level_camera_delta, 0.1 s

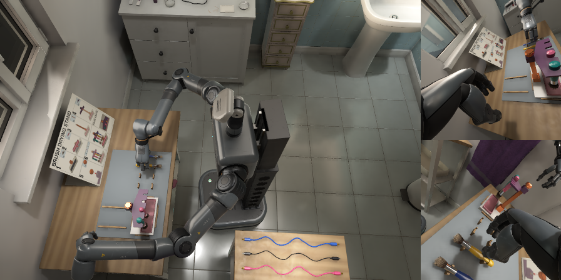R -340 1489 603, -8 100 -2, -3 -2 -100, 30, tips 16 23 124, 26 70 124, 6 70 124, -13 40 66. L -477 1320 169, 1 100 1, 53 0 -85, 46, tips 17 -15 124, 26 -78 125, 6 -78 125, -13 -40 66. Base. Camera 1597, -1 90 44, 100 1 0

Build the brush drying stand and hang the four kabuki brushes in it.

R493521511501502492501t500500500i500500500m500499500r500500499 L500500500500500500501t500500500i500501500m500501500r500500499 B500500500
